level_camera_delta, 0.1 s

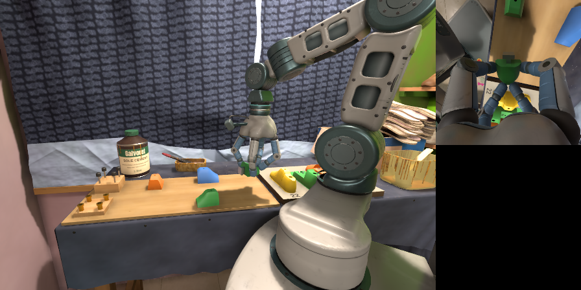R 119 218 574, 0 100 0, 36 0 93, 37, tips 0 -41 157, 41 0 157, 0 15 149, -16 0 150. Base. Camera 324, 0 25 97, 100 -1 0

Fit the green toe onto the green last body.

R521484520500481499485t500520494i471500489m500499500r501500499 B500500500
